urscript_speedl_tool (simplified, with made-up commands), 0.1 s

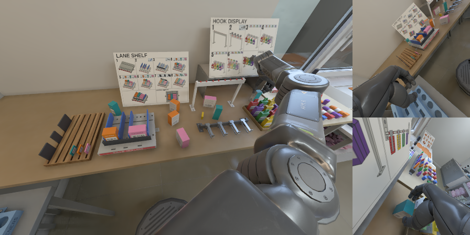R 543 421 631, 0 100 0, 99 0 12, 50, tips 15 14 125, 24 79 125, 7 80 126, -10 40 66, -22 39 59. L -491 301 -83, 0 100 0, -17 0 -99, 16, tips 14 -31 124, 24 -62 125, 6 -62 125, -10 -40 66, -22 -39 60. Base. Head -36 45. Camera 509, 2 74 68, 100 -3 0

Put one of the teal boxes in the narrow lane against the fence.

right: speedl(in_tool([0.000, 0.000, 0.000, 0.00, 0.00, 0.00]), a=5)
right: rq_move(176)
right: set_thumb([0.000, 0.033, 0.000])
right: set_index([0.000, -0.044, 0.000])
right: set_middle([0.000, -0.035, 0.000])
right: set_ring([0.000, 0.000, 0.000])
right: set_little([0.000, 0.000, 0.000])
left: speedl(in_tool([0.003, 0.002, -0.001, 0.00, 0.00, 0.00]), a=5)
left: rq_move(212)
left: set_thumb([0.000, 0.000, 0.000])
left: set_index([0.000, 0.000, 0.000])
left: set_middle([0.000, 0.000, 0.000])
left: set_ring([0.000, 0.000, 0.000])
left: set_little([0.000, 0.000, 0.000])
set_base([0.000, 0.000, 0.00])
set_head([0.00, 0.00])
